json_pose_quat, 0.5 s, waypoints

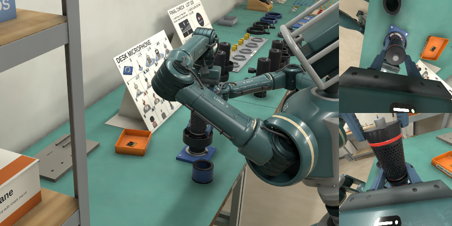R 405 75 97, -27 93 -25, 96 28 0, 53. L 405 78 193, 0 0 -100, 88 47 0, 53. Base. Camera -403 1163 795, 59 -68 -43, -75 -66 3
{"right": {"position": [0.405, 0.075, 0.097], "rotation": [0.489, -0.474, -0.634, -0.366], "gripper": 0.053}, "left": {"position": [0.405, 0.078, 0.193], "rotation": [0.000, 0.513, 0.858, 0.002], "gripper": 0.053}, "base": [0.000, 0.000, 0.000]}

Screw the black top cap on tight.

{"right": {"position": [0.405, 0.074, 0.097], "rotation": [0.491, -0.471, -0.635, -0.365], "gripper": 0.044}, "left": {"position": [0.405, 0.078, 0.194], "rotation": [0.000, 0.894, 0.448, 0.001], "gripper": 0.047}}
